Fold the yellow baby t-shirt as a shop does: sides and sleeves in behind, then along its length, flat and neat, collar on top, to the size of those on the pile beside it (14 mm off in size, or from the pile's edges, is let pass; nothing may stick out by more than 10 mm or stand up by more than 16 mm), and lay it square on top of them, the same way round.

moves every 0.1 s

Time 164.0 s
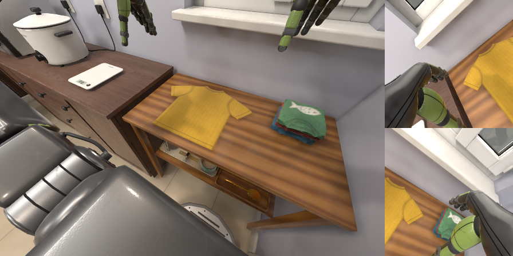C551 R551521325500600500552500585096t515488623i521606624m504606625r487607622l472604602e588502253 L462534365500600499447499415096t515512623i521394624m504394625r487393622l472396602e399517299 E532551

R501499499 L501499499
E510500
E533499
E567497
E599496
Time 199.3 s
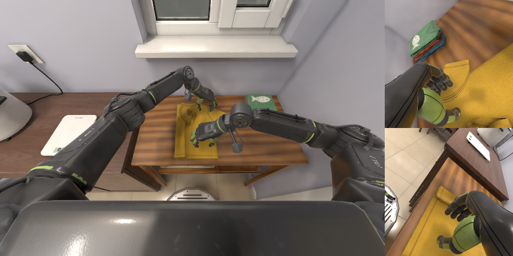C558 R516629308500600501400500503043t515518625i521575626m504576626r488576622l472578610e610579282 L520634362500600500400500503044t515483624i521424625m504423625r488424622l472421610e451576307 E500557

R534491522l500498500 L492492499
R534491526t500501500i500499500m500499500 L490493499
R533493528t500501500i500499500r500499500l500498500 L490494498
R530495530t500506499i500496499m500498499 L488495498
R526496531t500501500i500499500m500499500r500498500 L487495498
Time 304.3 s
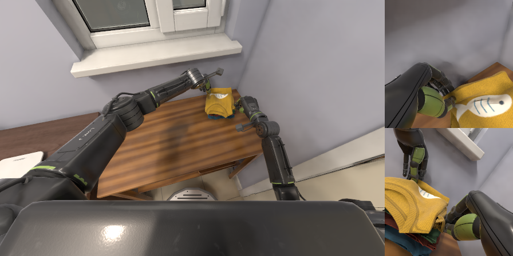C558 R560626362483576562488436575000t513542625i521548625m504549625r487547622l472549609e582622241 L526625387540591508504507400004t516460622i521440624m505441625r488444621l472442609e451576307 E500557

R496499498t502507498i499496498m501498499 L497498499
Rt502506498
hold
Rm500498499
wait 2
R502498499
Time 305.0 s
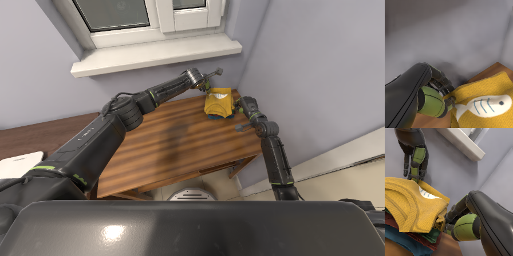C558 R559627362483576562488436576000t513541625i521549625m504549626r487547622l472549609e581623241 L526625387540591508504507400004t516460622i521440624m505441625r488444621l472442609e450576307 E500557

R507497499
R509497497t502505498i500497499m500500499r500502500l500502500
R507498496500501500500t502502499i500501500m500502499r500505500l500504500
R503498493500502500500t502495499i500509501m500509500r500511501l500508500
R501498490500502500500t501498500i500505500m500505500r500506500l500505500
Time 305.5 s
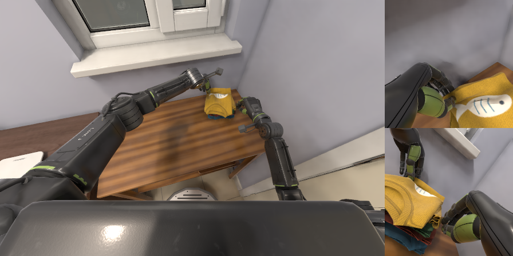C558 R563626360484576562489436576000t514541624i521552625m504552625r487552622l472553609e583622239 L526625387539592508504507400004t516460622i521440624m505441625r488444621l472442609e450576307 E500557

R501497487500503500500t501493500i500509500m500508500r500508499l500507500
R501497486500503500500t500496500i500504500m500504500r500504499l500506500
R500498486500503500500t500494500i500506500m500506500r500506500l500507500
R499499488500503500500l500505500
R497499490500503500500t500495500i500505500m500505500r500505500l500506500
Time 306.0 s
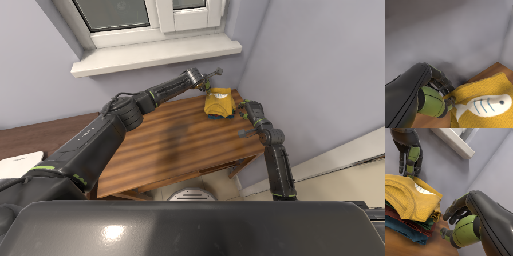C557 R563625353487576563494436576015t515532624i521562625m504562625r487562622l472564609e578624233 L526625387540591508504507400004t516460622i521440624m505441625r488444621l472442609e450576307 E500557

R494500491500504499500
R491501491499504499500t500495500i500504500m500504500r500505500l501505500e481504493
R488501492499504500500i500503500m500503500e482503493
R487501493500504500500t500495500i500504500m500504500r500504500l500504500e482503495
R487500495500504500500i500503500r500503500e481503496
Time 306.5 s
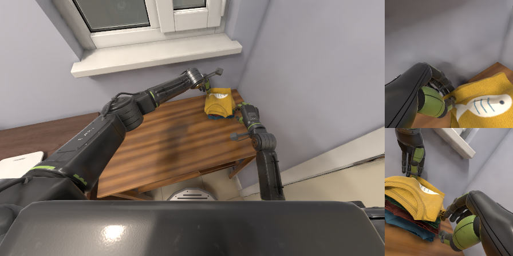C557 R559627349492577563499436577027t514526624i521568625m504568625r487568622l473571609e569626228 L526625387540591508504507400004t516460622i521440624m505441625r488444621l472442609e451576307 E500557

R487500496500503500500i500503500m500503500r500503500l500502500e483502498
R488500497500502500500t501498500i500502500m500502500l500502500e485501498
R489500498500502500500e487501499
R489499499500502499500t500498500i500502500m500502500r500501500l500502500e489501500
R489499499500502499500m500501500r500501500e490501501 L499499499
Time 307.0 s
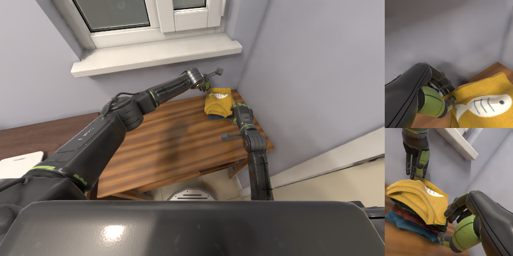C557 R553627349496577563503437577033t515523624i521571625m504571625r487571622l472574609e561627227 L526625388540591508504507400004t516460622i521440624m505441625r488444621l472442609e451576307 E500557

R490499499500502500500e491500501
R494499500
hold
hold
hold
R497499502
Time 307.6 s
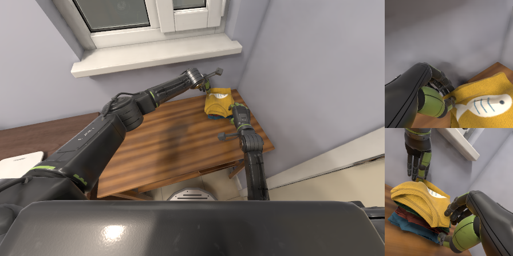C557 R551627349496577563504437577034t515522624i521572625m504571625r487572622l472574609e558627227 L526625388540591508504507400004t516460622i521440624m505441625r488444621l472442609e451576307 E500557

R494500505r500497500l500497500e501501507
R494500507t501505500i499497500m500499500r500495500l500495500e504501509
R496500508t500504500i500495500m500496500r500497500l500497500e504500510
R497499507i500498500m500499500r500497500l500497500e504500509
R498499504i500498500m500497500r500501500l500500499e505500506
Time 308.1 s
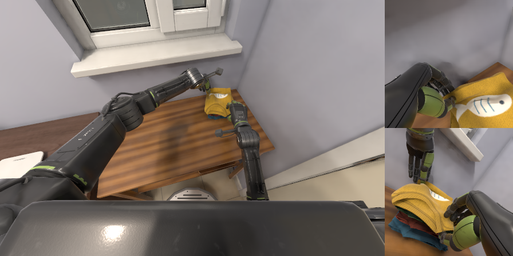C558 R549628353496577563504437577027t515526624i521568625m504569625r487567622l472569609e559627231 L526625387540591508504507400004t516460622i521440624m505441625r488444621l472442609e451576307 E500557

Rt500504499i500497499m500499500r500496500l500496500
R499498500t501506499i500496499
Rt501506499m500499500l500496500
Rt500505499i500498500r500498500
Rt500505499i500497500m500498500e504500502
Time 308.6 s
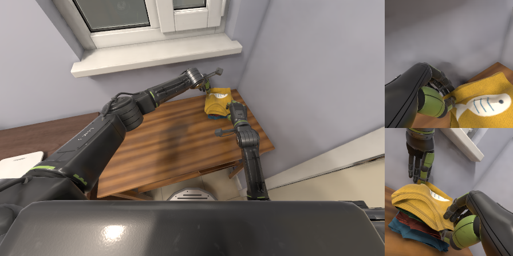C557 R549628353496577563504437577018t515532623i521564625m504567625r487563622l472565609e560627232 L526625388540591508504507400004t516460622i521440624m505441625r488444621l472442609e451576307 E500557

Rt500506499i500497500r500498500l500499500
R499498498t500503500m500498500l500498500e508499500
R499499497t500503500i500498500m500497500r500498500l500498500e509499499
R499500496t500503499i500497499m500497499r500498500l500498500e508499498
R499500496t500505498i500496499m500497499r500497500l500498500e505500499
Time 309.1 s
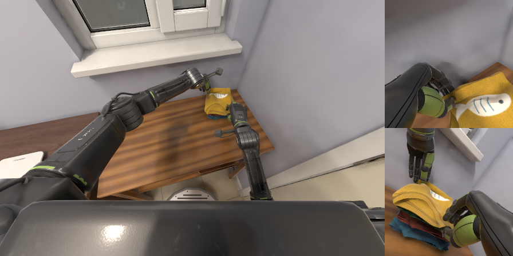C558 R548628352496577563504437577008t516538622i521559624m504563624r487560622l472562609e564627232 L526625387540591508504507400004t516460622i521440624m505441625r488444621l472442609e451576307 E500557

Rt501506498i500496499m500497499l500498500
Rt501505499
Ri500498500m500498500
Rt500503500i499497500r500499500l500499500
Rt500503499m500498500r500498500l500498500
Rt500504499i500496499m500497500r500498500l501497500
R500498500i500495499r500498500
